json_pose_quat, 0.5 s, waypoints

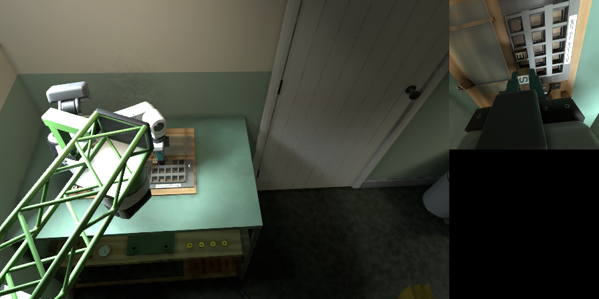R 718 112 93, 0 0 -100, -92 -38 0, 23. Base. Camera -30 -364 1266, 59 14 -79, 31 -95 6
{"arm": {"position": [0.718, 0.112, 0.093], "rotation": [0.001, 0.831, -0.556, -0.001], "gripper": 0.023}, "base": [0.000, 0.000, 0.000]}

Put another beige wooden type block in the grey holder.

{"arm": {"position": [0.718, 0.112, 0.066], "rotation": [0.001, 0.831, -0.556, 0.001], "gripper": 0.000}}
